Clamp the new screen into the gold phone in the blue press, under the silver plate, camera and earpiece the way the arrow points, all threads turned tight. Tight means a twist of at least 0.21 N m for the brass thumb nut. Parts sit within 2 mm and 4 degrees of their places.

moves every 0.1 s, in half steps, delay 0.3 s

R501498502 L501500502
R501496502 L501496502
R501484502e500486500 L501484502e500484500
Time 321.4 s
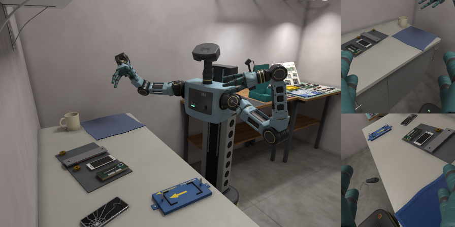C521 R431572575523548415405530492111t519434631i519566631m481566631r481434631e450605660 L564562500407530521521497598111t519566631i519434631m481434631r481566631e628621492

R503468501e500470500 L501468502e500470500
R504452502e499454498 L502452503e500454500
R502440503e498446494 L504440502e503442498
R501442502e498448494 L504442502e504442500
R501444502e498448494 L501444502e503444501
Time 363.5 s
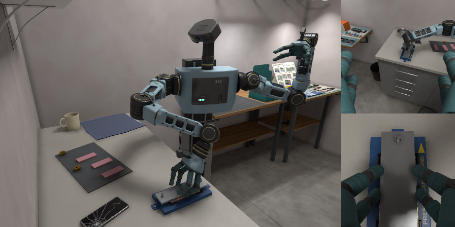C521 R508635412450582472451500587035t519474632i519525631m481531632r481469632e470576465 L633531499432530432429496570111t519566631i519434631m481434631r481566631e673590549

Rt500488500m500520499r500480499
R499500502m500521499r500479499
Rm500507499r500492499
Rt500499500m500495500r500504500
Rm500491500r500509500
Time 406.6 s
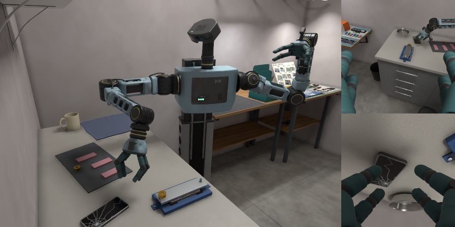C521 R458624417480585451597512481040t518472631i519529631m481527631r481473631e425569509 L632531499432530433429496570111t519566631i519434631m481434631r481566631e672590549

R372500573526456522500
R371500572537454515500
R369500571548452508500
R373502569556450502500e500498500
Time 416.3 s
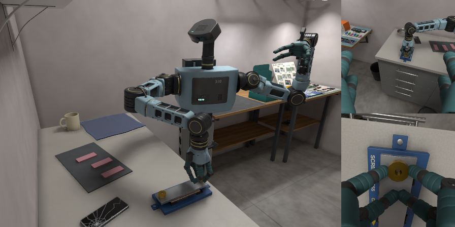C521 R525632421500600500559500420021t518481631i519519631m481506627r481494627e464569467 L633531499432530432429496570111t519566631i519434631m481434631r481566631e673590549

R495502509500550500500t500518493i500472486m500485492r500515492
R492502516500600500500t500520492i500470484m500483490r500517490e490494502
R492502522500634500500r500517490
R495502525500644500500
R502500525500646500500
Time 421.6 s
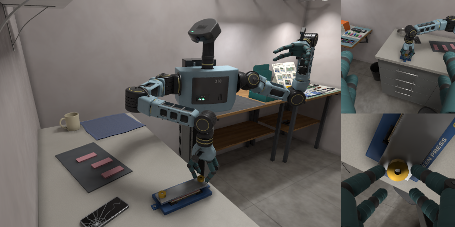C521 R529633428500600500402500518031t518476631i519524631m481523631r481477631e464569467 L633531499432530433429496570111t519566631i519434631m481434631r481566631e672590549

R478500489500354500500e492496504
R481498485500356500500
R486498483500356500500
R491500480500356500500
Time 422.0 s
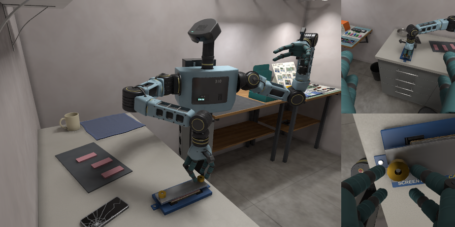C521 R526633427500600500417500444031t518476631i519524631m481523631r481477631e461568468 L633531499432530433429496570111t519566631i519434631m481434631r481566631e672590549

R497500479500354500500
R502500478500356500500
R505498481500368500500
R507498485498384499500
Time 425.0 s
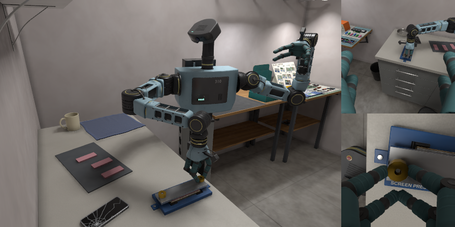C521 R526633427500600500411500455019t518482630i519518630m481505626r481495626e462572467 L633531499432530432429496570111t519566631i519434631m481434631r481566631e673590549

R520498491500644500500r500519488
R517498488500644500500t501522490m500481488
R514498483500644500500t501521491i500468483m500482489r500518489
R508498481498644499500
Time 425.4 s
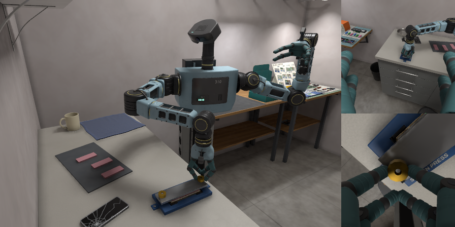C521 R531633427500600500414500550019t518483630i519518630m481505626r481495626e465573466 L633531499432530432429496570111t519566631i519434631m481434631r481566631e673590549

R505498478498644499500m500483490r500517490
R499498479498646499500t500520492i500469484e515498494
R495498478500644500500e510498498
R488498480500644500500e508496496
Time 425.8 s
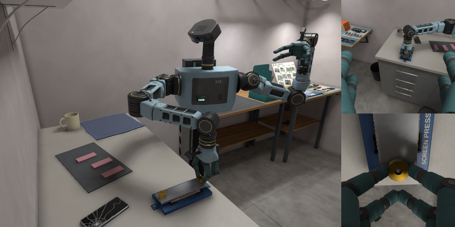C521 R533633424500600500484500599019t519483630i519518631m481505626r481495626e468574465 L633531499432530432429496570111t519566631i519434631m481434631r481566631e673590549

R486498483500644500500m500484491r500516491
R481498485499644502500t500519492i500470485
R478498489500644500500
R477498494500644500500i500471486m500485492r500515492
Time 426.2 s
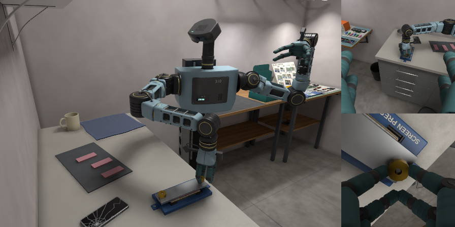C521 R532633420500600501558499582019t518482630i519518631m481505626r481495627e469573465 L633531499432530432429496570111t519566631i519434631m481434631r481566631e672590549

R474498500500644500500t500518493
R479498503500630500500i499472486m500486492
R486498504500586500500r500514492
Ri499473487
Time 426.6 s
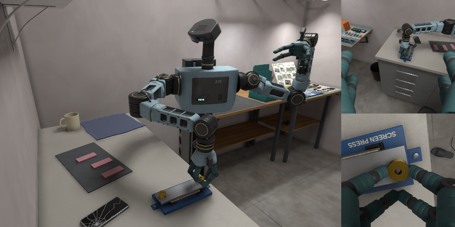C521 R529633418500600500600500507019t518482630i519518631m481505627r481495627e467574465 L633531499432530432429496570111t519566631i519434631m481434631r481566631e673590549

R496498502500512500500
hold
Rt500517493i499474488m500487493r500513493
R499498502500498500500t500512496i500482493m500491496r500509496
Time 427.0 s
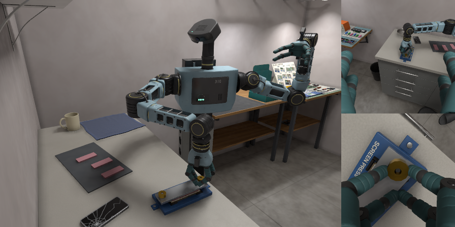C521 R526633419500600500591500459020t518482630i519518631m481505627r481495627e466574466 L632531499432530432429496570111t519566631i519434631m481434631r481566631e673590549

R500498500500492500500t500503499i500496499m500498499r500502499
R503498500500482500500t500498500i500501500m500501500r500499500
R506498499500462500500t500497500i500503500m500503500r500497500
R508500499500438500500t500496500i500505500m500504500r500496500
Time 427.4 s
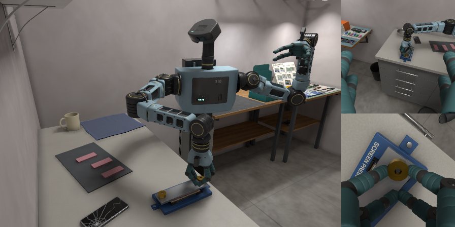C521 R527633419500600500592500461022t518481631i519519631m481506627r481494627e466574466 L633531499432530432429496570111t519566631i519434631m481434631r481566631e672590549

R513500500500404500500
R517500504500378500500i500501500
R521498507500362500500t500501500m500509502r500491502
R520498511500358500500t500501500i500499500m500511503r500490503
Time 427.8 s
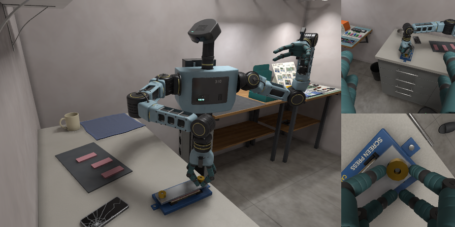C521 R528633418500600500600500494030t518477631i519523631m481510627r481490627e467574465 L633531499432530432429496570111t519566631i519434631m481434631r481566631e673590549

R516498516498356499500i500501500m500510503r500490503e508494496
R512500520498356499500t500499500i500501500m500507502r500493502e501490498
R509500523498356499500
R504500524500356500500
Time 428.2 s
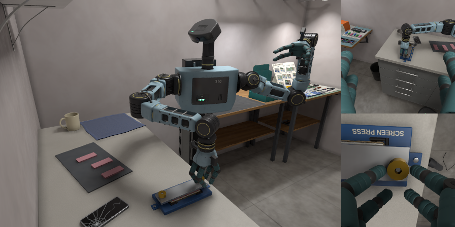C521 R532633420500600500570500571029t518477631i519523631m481519630r481481630e470574465 L633531499432530432429496570111t519566631i519434631m481434631r481566631e672590549

R498498524500356500500r500498500
R492498525500356500500m500501500
R488498524500356500500
R485498521500356500500
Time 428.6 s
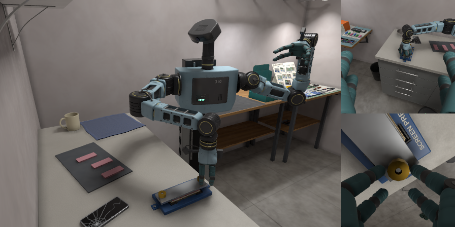C521 R533633423500600500489500599031t518476631i519524631m481522631r481477631e469573465 L633531499432530433429496570111t519566631i519434631m481434631r481566631e673590549

R482500516500356500500
R477500512500356500500
R475500508500356500500
R475498502500356500500
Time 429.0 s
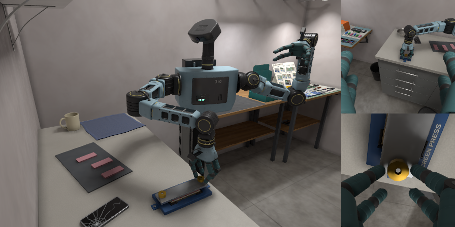C521 R531633427500600500416500555031t518476631i519524631m481523631r481476631e465573466 L633531499432530433429496570111t519566631i519434631m481434631r481566631e673590549

R476498498500354500500e484492507
R478500492500356500500e492492504
R479500488500356500500e492492504
R481500485500356500500
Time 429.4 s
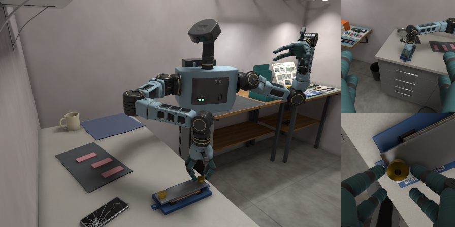C521 R527633427500600500405500470031t518476631i519524631m481523631r481476631e462572468 L633531499432530433429496570111t519566631i519434631m481434631r481566631e673590549

R487500481500356500500
R492498478500354500500
R498498477500354500500
R502498478500356500500
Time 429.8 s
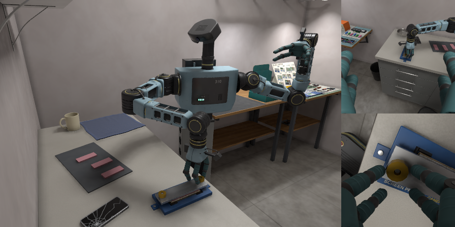C521 R524633424500600500473500404031t518476631i519524631m481523631r481476631e461572468 L633531499432530432429496570111t519566631i519434631m481434631r481566631e673590549

R507498482500356500500
R509500486500372500500e520494491
R506500492498416499500e514488493
R503498497498460499500e504492498
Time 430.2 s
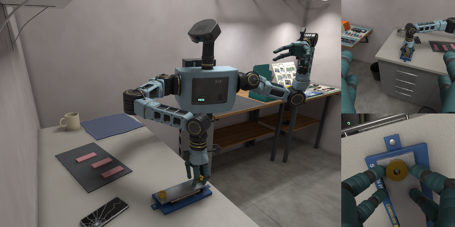C521 R525633420500600500557500418031t518476631i519524631m481523631r481476631e463572467 L633531499432530432429496570111t519566631i519434631m481434631r481566631e673590549

hold
hold
hold
hold
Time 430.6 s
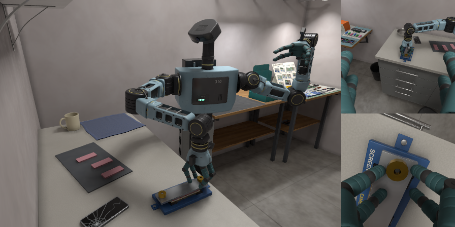C521 R525633419500600500577500436031t518476631i519524631m481523631r481476631e465571466 L633531499432530433429496570111t519566631i519434631m481434631r481566631e673590549

hold
R496500502
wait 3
R499500502500502500500t500504500i500495500m500495500r500504500
R497500503500504500500
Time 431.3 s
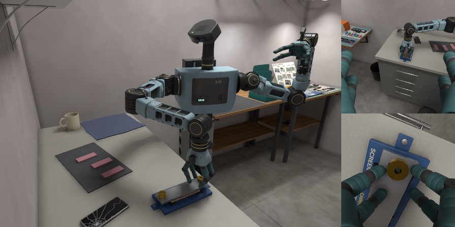C521 R525633419500600500577500436031t518476631i519524631m481523631r481476631e464571466 L633531499432530432429496570111t519566631i519434631m481434631r481566631e673590549

R497500503500510500500t500504500i500495500r500504500
R496498505500516500500t500504500i500499500m500495500r500504500
R495498506500534500500t500499500i500501500r500504500
R492498509500554500500t500506498i500489496m500492497r500508497
R490500515500588500500t500518492i500470486m500474487r500526487
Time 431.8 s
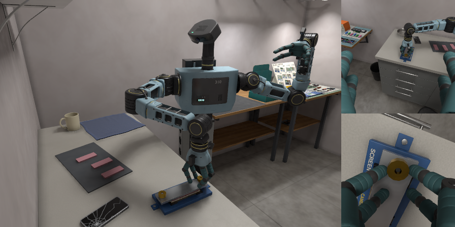C521 R525633420500600500573500432024t518480631i519521631m481518631r481481631e464571466 L633531499432530432429496570111t519566631i519434631m481434631r481566631e673590549

R491500521500618500500t500523489i500464481m500470482r500530483e488496505
R494498523500636500500t500524488i500463478m500475483r500525484e488496505
R498498524500642500500t501525488i500461477m500477485r500523485e492496504
R505498525500644500500t501527486i500460474m500475482r500526482e496500502
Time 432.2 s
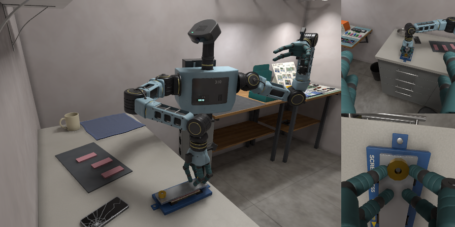C521 R524633421500600500543500410021t518482630i519519631m481505626r481494626e462571467 L633531499432530433429496570111t519566631i519434631m481434631r481566631e673590549

R512498523500644500500t501526487i500461475m500476483r500525483e500500500
R516498518498644499500i500462477m500476484r500524485e500498500
R520498514498644499500t500525488i500463478m500477485r500523485
R522498508498646499500
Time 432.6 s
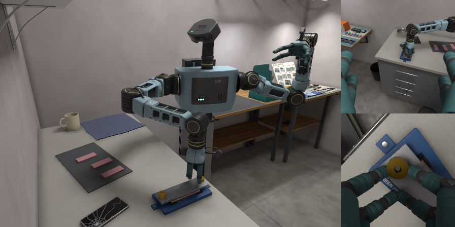C521 R523633425499600500460500409018t518482630i519517630m481504626r481495626e461570468 L632531499432530432429497570111t519566631i519434631m481434631r481566631e672590549

R523498503500646497500t500524489i500464479m500478485r500522486
R523498498500646497500i500465480m500479486r500521487
R522498492498646499500t501523489
R519498487500646500500t501523490i500466480m500480487r500520487e525496489
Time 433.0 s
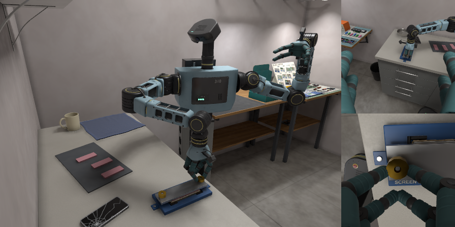C521 R527633428500600500404500473018t518482630i519517630m481504626r481495626e462570467 L633531500432530432429496570111t519566631i519434631m481434631r481566631e672590549

R515498481500644500500i500466481
R511498478498644499500
R506498477498644499500
R499498476500646500500t501522490i499467481m500481488r500519488
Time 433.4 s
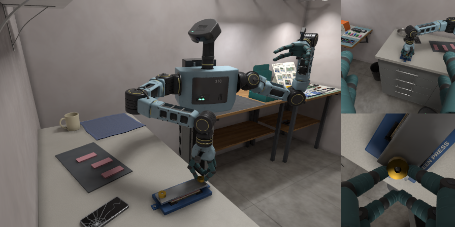C521 R532633428500600500418500558019t518482630i519517630m481505626r481494626e466571466 L633531499432530432429496570111t519566631i519434631m481434631r481566631e673590549

R495498475500646500500t501521491i499467482r500519489
R488498477499646502500m500482489r500518489
R482498480499646502500
R478498482499644502500i499468483
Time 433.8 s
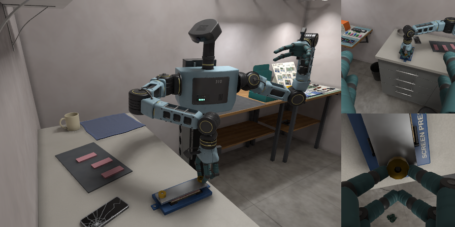C521 R534633424501600501492499600019t518482630i519518631m481505626r481494626e469571465 L633531499432530432429496570111t519566631i519434631m481434631r481566631e673590549

R475498487500644500500e496496502
R472498493500644500500e493494502
R471498497500642500500
R475498502502622501500t501520491i499468483m500483489r500517490
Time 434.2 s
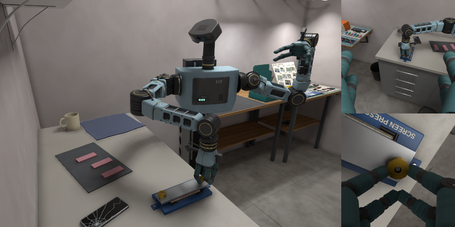C521 R532633419500600500580500561019t518482630i519518631m481505626r481494626e469571464 L633531499432530433429496570111t519566631i519434631m481434631r481566631e673590549

R479498506502598501500
R484498510500580500500
R487498510500568500500t500519492i499469483m500484490e489530507
R490498510500546500500e497540503
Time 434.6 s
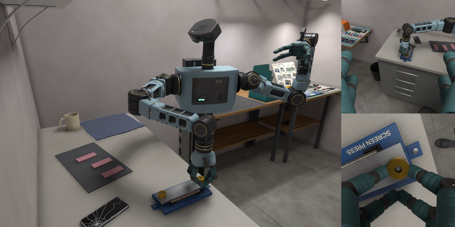C521 R528633418500600500600500495019t518483630i519518631m481505626r481494626e467571465 L632531499432530433429496570111t519566631i519434631m481434631r481566631e672590549

hold
Ri499469484r500516491
Ri499469484m500484491
Ri499469484
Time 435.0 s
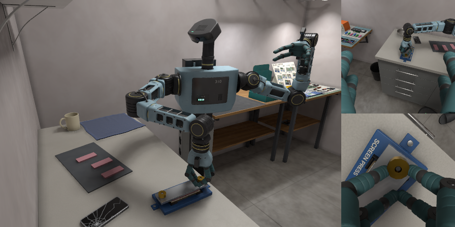C521 R526633418500600499591499458019t518483630i519518631m481505626r481494626e465576466 L632531499432530433429496570111t519566631i519434631m481434631r481566631e672590549

R497498503500500500500i499469484
hold
hold
hold
R497498503500500500500
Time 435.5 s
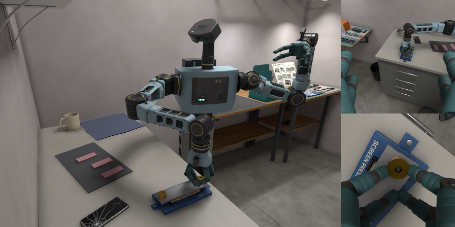C521 R526633418500600499590500456019t518483630i519518631m481505627r481494626e465576466 L633531499432530432429496570111t519566631i519434631m481434631r481566631e672590549

hold
hold
Rm500485491r500515491
Rt501517494i500472486m500487492r500513492
R499498504500494500500t500508498i500487495m500495497r500505497
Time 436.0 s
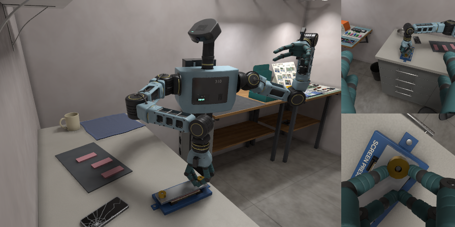C521 R526633418500600499590500456019t518483630i519518631m481505627r481494626e465576466 L633531499432530432429496570111t519566631i519434631m481434631r481566631e672590549

R503498505501486498500t500499500i500501500m500503500r500497500
R506498505503468500500t500498500i500502500m500505500r500495500
R507500504502450501500t500496500i500503500m500507501r500493501
R513500503500418500500t500497500i500502500
R517500501500388500500m500503500r500498500
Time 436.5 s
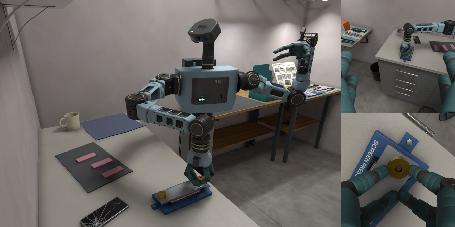C521 R526633418500600500593500462024t518481630i519521631m481507627r481491627e466576466 L632531499432530432429496570111t519566631i519434631m481434631r481566631e672590549

R520498504500366500500t500501500m500504501r500496501
R521498507500358500500t500499500m500508502r500493502
R518498512498356499500m500509503r500491503
R516498518498356499500i500501500m500508503
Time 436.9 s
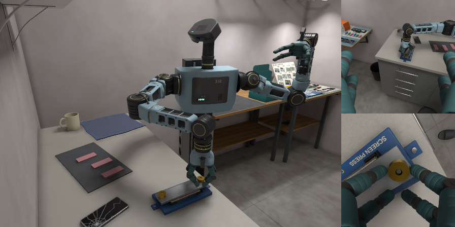C521 R529633419500600500599500511028t518478630i519523631m481512627r481487627e468576465 L633531499432530432429496570111t519566631i519434631m481434631r481566631e672590549

R511500522500356500500r500495502
R507500524500356500500
R501500524500354500500
R495500525500354500500t500499501
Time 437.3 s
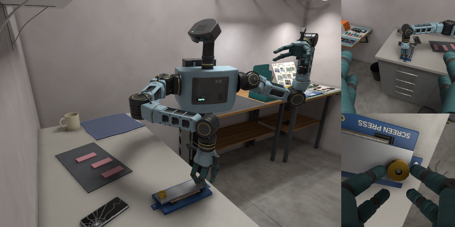C521 R532633421500600500554500584029t518477631i519523631m481521630r481479630e469575465 L633531499432530432429496570111t519566631i519434631m481434631r481566631e672590549

R491498524500354500500m500501500
R487498523500356500500e482490506
R483498520500356500500
R479500516500356500500
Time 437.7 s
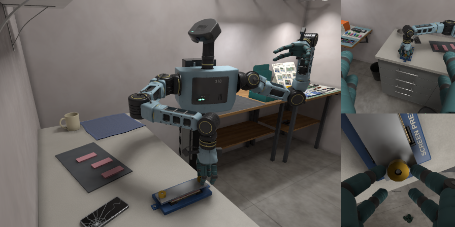C521 R533633424500600500469500595031t518477631i519524631m481523631r481477631e467575466 L633531499432530433429496570111t519566631i519434631m481434631r481566631e672590549

R475500511500354500500
R475500505500356500500
R474498500500356500500
R477498494500356500500
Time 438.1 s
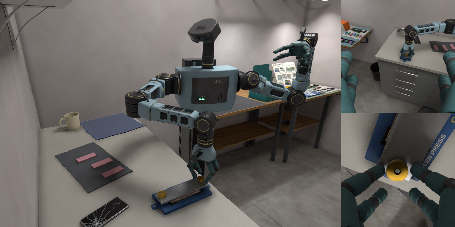C521 R530633428500600500407500536031t518476631i519524631m481523631r481477631e463574467 L633531499432530432429496570111t519566631i519434631m481434631r481566631e672590549

R478498489500354500500
R480500486500354500500
R484500482500354500500
R490500481500356500500
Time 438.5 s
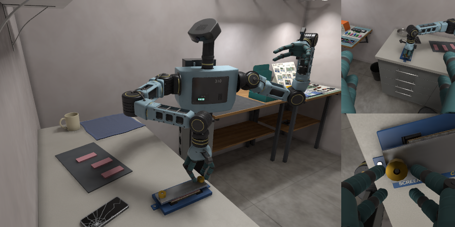C521 R526633427500600500413500450031t518476631i519524631m481523631r481477631e461574468 L633531499432530433429496570111t519566631i519434631m481434631r481566631e672590549

R494498479500356500500e509492495
R499498479500354500500e514490493
R504498480500354500500
R510498482500356500500
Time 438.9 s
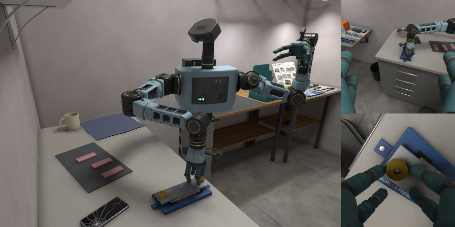C521 R523633424500600500484500401031t518476631i519524631m481523631r481477631e461573468 L633531499432530432429496570111t519566631i519434631m481434631r481566631e672590549

R507500488500392500500e516486493
R505500494498440499500
hold
hold
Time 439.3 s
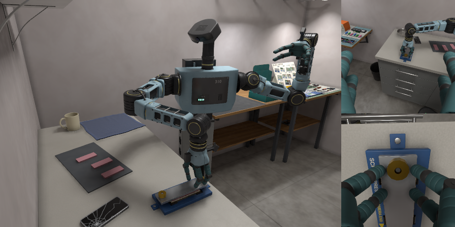C521 R525633420500600500565500424031t518476631i519524631m481523631r481477631e464572466 L633531499432530432429496570111t519566631i519434631m481434631r481566631e673590549

hold
R497498503500502500500t500503500i500497500m500498500r500502500
R497498503500506500500t500506500i500495500m500495500r500504500
R497498503500510500500t500506500i500495500r500504500
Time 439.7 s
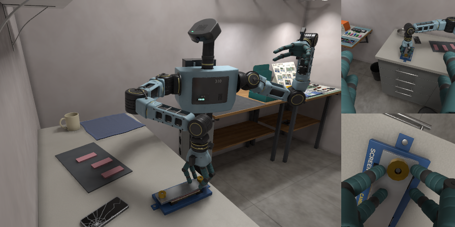C521 R525633419500600500577500436031t518476631i519524631m481523631r481477631e464570466 L633531499432530432429496570111t519566631i519434631m481434631r481566631e672590549

R496500505500516500500t500506500i500495500m500495500r500504500
R495500506500532500500t500501499i500499499m500496500r500504500
R492500509500556500500t500508497i500489496m500491497r500509497
R491500514500588500500t500519491i500472487m500475488r500524488
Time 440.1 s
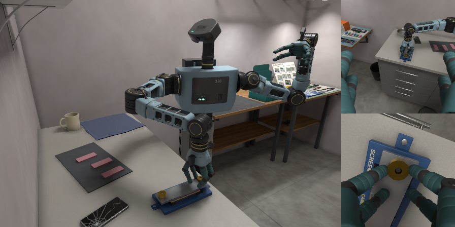C521 R525633420500600500573500432023t518481632i519520632m481519631r481481631e464570466 L633531499432530432429496570111t519566631i519434631m481434631r481566631e672590549

R492498519500618500500t500527486i500461477m500466478r500534479
R494498523500636500500t501525488i500464480m500476485r500524485
R498498524500642500500t501522490i500467482m500483490r500517490
R504498524500644500500t500521491i500469484m500485492r500515492e492494504
